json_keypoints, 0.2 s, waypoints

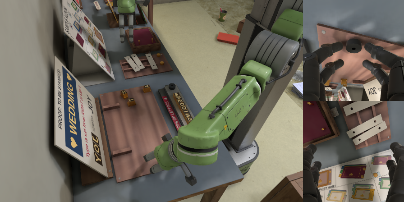R 460 -255 149, -1 0 -100, 42 91 0, 126, tips 18 -74 147, 18 74 147, -18 74 147, -18 -74 147. L 556 283 25, 7 -45 -89, 99 16 0, 37, tips 19 27 147, 18 -27 147, -18 -26 147, -18 26 146. Base. Camera 727 585 633, -28 -63 -72, -92 40 1
{"right": {"points": [460.9, -255.3, 269.4, 429.4, -321.7, 149.7, 491.0, -189.2, 149.1], "thumb": [18.4, -73.8, 146.7], "index": [18.4, 73.7, 146.7], "middle": [-18.4, 73.7, 146.7], "ring": [-18.4, -73.7, 146.7]}, "left": {"points": [547.2, 337.2, 132.0, 584.4, 287.8, 25.3, 527.8, 278.6, 25.2], "thumb": [18.5, 26.8, 146.6], "index": [18.4, -26.6, 146.6], "middle": [-18.4, -26.4, 146.6], "ring": [-18.4, 26.2, 146.5]}, "base": [0.0, 0.0, 0.000]}

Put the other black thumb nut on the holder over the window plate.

{"right": {"points": [460.8, -255.3, 269.4, 429.4, -321.7, 149.7, 491.0, -189.2, 149.1]}, "left": {"points": [547.2, 337.3, 132.0, 579.6, 287.1, 25.3, 532.7, 279.4, 25.3], "thumb": [18.5, 21.8, 146.6], "index": [18.4, -21.6, 146.5], "middle": [-18.4, -21.4, 146.6], "ring": [-18.4, 21.2, 146.5]}, "base": [0.0, -0.1, -0.001]}
